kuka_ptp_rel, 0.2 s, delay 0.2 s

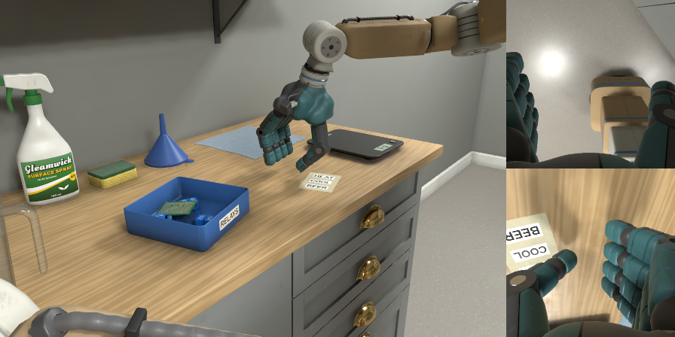R joints -4 71 104 59 -78 47, 429 -582 50, 23 -15 -96, 80 -54 28, 34, tips 0 -32 180, 43 28 183, 14 28 183, -14 28 183, -43 28 183. L joints 49 12 53 14 -100 96, 654 241 -12, 0 0 -100, 0 -100 0, 156, tips 0 97 180, 43 -93 183, 14 -93 183, -14 -93 183, -43 -93 183. Torso joints 590. Camera 533 357 382, -2 -93 -36, -100 3 -3

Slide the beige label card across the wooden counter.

R: PTP_REL {A1 0.38, A2 -2.20, A3 -0.31, A4 -1.66, A5 -0.51, A6 -1.48}
R: GRIP(34.8)
